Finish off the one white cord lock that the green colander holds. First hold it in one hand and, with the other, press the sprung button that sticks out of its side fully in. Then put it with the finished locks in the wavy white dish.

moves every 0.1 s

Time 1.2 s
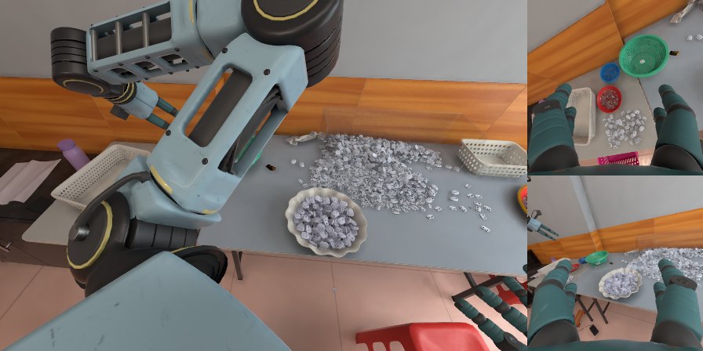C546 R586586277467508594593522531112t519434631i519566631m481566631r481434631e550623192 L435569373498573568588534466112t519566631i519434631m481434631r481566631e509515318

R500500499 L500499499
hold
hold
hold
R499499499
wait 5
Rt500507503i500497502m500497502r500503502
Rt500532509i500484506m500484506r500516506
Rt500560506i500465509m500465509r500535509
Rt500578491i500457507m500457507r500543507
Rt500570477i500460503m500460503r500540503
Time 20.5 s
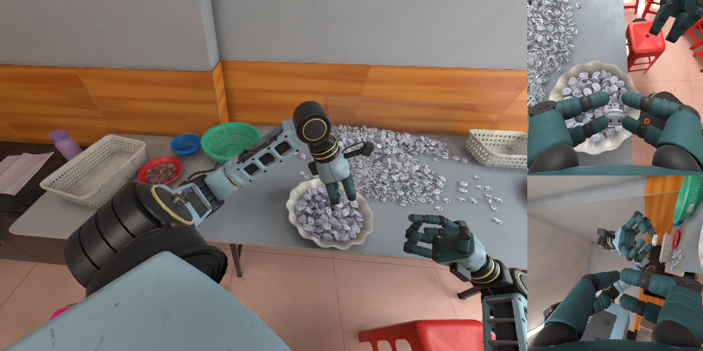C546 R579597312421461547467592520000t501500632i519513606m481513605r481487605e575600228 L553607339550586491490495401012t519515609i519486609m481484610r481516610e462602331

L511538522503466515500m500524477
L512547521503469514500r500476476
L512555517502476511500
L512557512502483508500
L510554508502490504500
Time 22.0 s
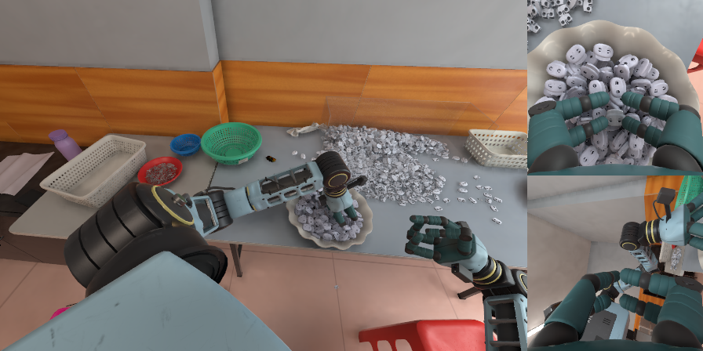C546 R579597312421461547467592520000t501500632i519513606m481513605r481487605e576600228 L560642349534594510529500404013t519515609i519486609m481484610r481516610e469607325

Li500488501m500514483r500486483
Lm500513484r500487484
Lm500511487r500488487
Lt500501500m500510489r500490489
Lm500509491r500491491
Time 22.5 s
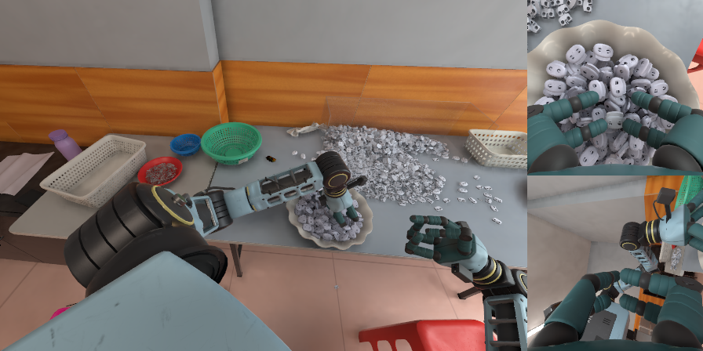C546 R579597312421461547467592520000t501500632i519513606m481513605r481487605e576600228 L560642349534594510529500404035t519526610i519474610m481483605r481517605e469607325

Lm500508493r500492493
Lm500507495r500493494
Lm500505496r500495496
Lm500504498r500496497
Lm500502499r500497499
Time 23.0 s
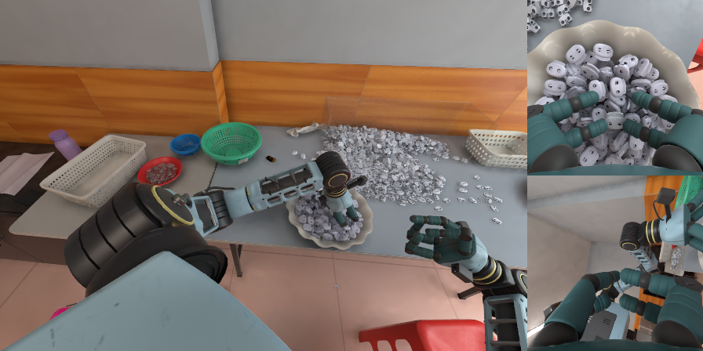C546 R579597312421461547467592520000t501500632i519513606m481513605r481487605e576600228 L560642349534594510529500404035t519526610i519474610m481483605r481517605e469607325

Lm500501500r500499500
Lm500499501r500501501
Lm500498502r500502502
Lm500495504r500505503
Lm500493504r500507504
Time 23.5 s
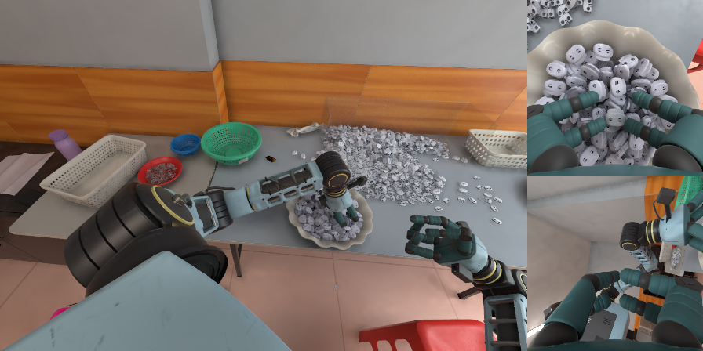C546 R579597312421461547467592520000t501500632i519513606m481513605r481487605e576600228 L560642349534594510529500404035t519526610i519474610m481480608r481520607e469607325

Lm500494503r500507503
Lm500496502
hold
Lm500498501r500501501
Lm500499500
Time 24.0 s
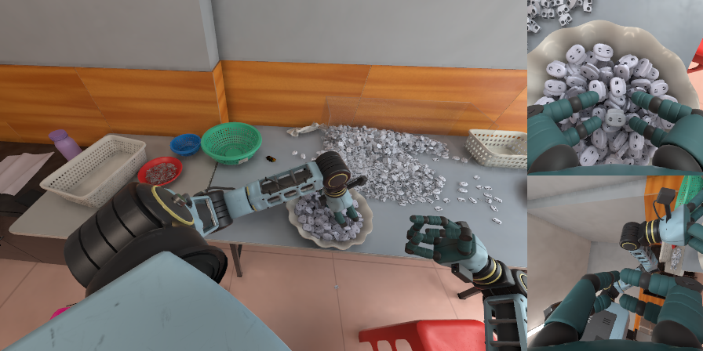C546 R579597312421461547467592520000t501500632i519513606m481513605r481487605e576600228 L560642349534594510529500404035t519526610i519474610m481475610r481526610e469607325

hold
hold
hold
L499496499
L499488499
L498478499t500511509i500489509m500489509r500511509
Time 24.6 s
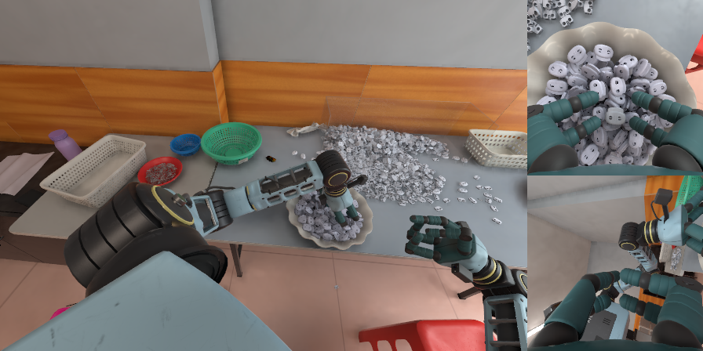C546 R579597312421461547467592520000t501500632i519513606m481513605r481487605e576600228 L560640349534594510529500404036t519526611i519474610m481474610r481526611e469607325

L496468498
L492460497
L487453495
L484451494
L481451493
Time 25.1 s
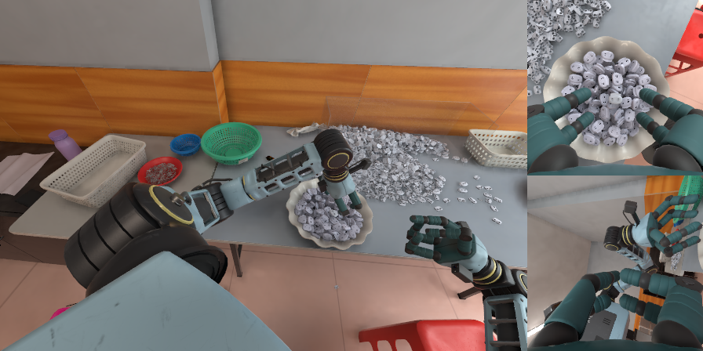C546 R579597312421461547467592520000t501500632i519513606m481513605r481487605e576600228 L556623347534593511529500404057t519537619i519463619m481463619r481537619e469605328

L480456493e496487513
L480461493e492483516
L483470494e492483516
L489481496e495487511
hold
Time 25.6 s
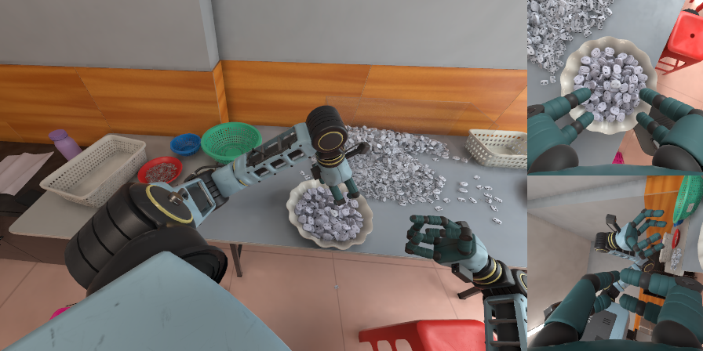C546 R579597312421461547467592520000t501500632i519513606m481513605r481487605e576600228 L549611346534593511529501404057t519537619i519463619m481463619r481537619e466599333

hold
hold
hold
hold
hold
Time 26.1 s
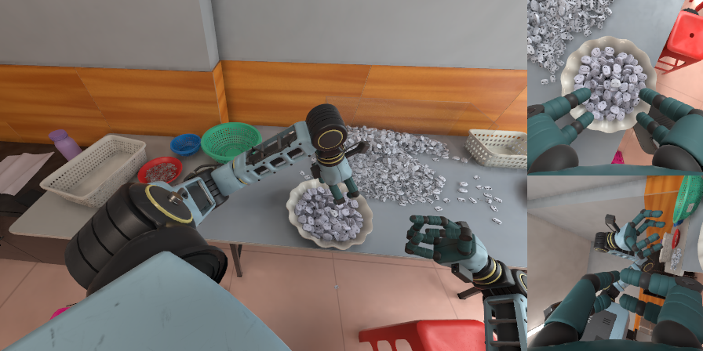C546 R579597312421461547467592520000t501500632i519513606m481513605r481487605e576600228 L549611346534594510529500404057t519537619i519463619m481463619r481537619e465599334

hold
hold
hold
hold
hold
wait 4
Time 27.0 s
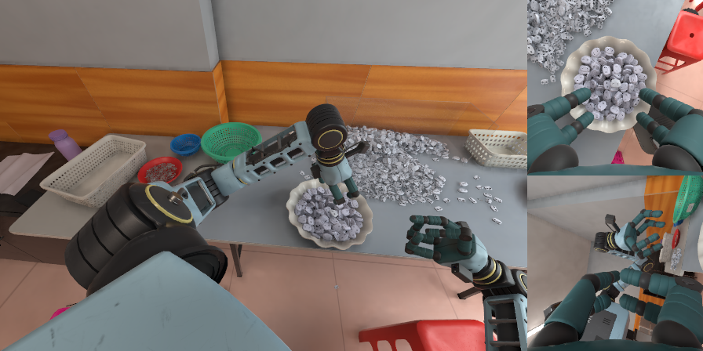C546 R579597312421461547467592520000t501500632i519513606m481513605r481487605e576600228 L549611346534594510529500404057t519537619i519463619m481463619r481537619e465599334

hold
hold
hold
hold
hold
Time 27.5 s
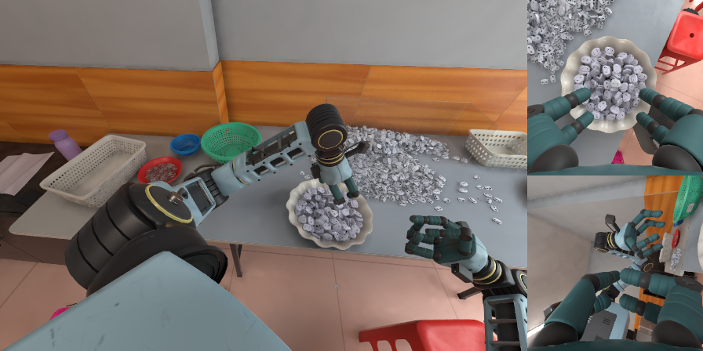C546 R579597312421461547467592520000t501500632i519513606m481513605r481487605e576600228 L549611346534594510529500404057t519537619i519463619m481463619r481537619e465599334

done
